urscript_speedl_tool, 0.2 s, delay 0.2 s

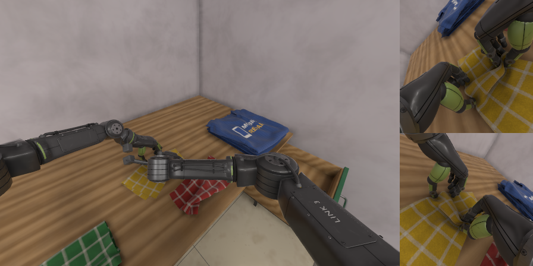R -141 497 419, -17 97 17, 15 -14 98, 0, tips 16 35 125, 21 50 125, 7 51 125, -12 47 122, -27 49 109. L -215 499 489, 2 100 0, -79 1 -62, 40, tips 15 -19 124, 21 -74 126, 5 -74 125, -13 -74 122, -28 -77 110. Base. Head 0 36. Camera 1295, 0 59 81, 100 0 0

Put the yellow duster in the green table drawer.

speedl(in_tool([0.000, 0.000, 0.000, 0.00, 0.00, 0.00]), a=5) # right
rq_move(255) # right
set_thumb([0.000, 0.000, 0.000]) # right
set_index([0.000, 0.000, 0.000]) # right
set_middle([0.000, 0.000, 0.000]) # right
set_ring([0.000, 0.000, 0.000]) # right
set_little([0.000, 0.000, 0.000]) # right
speedl(in_tool([0.000, 0.001, 0.003, 0.00, 0.00, 0.00]), a=5) # left
rq_move(184) # left
set_thumb([0.000, -0.011, 0.000]) # left
set_index([0.000, 0.015, -0.002]) # left
set_middle([-0.001, 0.014, 0.000]) # left
set_ring([0.000, 0.020, 0.000]) # left
set_little([0.000, 0.014, 0.000]) # left
set_base([0.000, 0.000, 0.00])
set_head([0.00, 0.00])
